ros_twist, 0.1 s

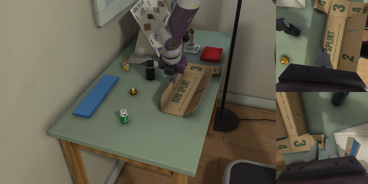R 524 -180 55, 1 17 -98, 100 -6 0, 26. L 485 22 67, 2 -39 -92, -100 8 -5, 2. Base. Camera 282 862 620, 32 -75 -58, -93 -35 -6

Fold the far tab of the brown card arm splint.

right_twist: {linear: {x: -0.059, y: 0.000, z: -0.003}, angular: {x: -0.21, y: -0.14, z: 1.54}}
right_gripper: {position: 0.059}
left_twist: {linear: {x: 0.000, y: 0.000, z: 0.000}, angular: {x: 0.00, y: 0.00, z: 0.00}}
left_gripper: {position: 0.000}
cmd_vel: {linear: {x: 0.000, y: 0.000}, angular: {z: 0.00}}
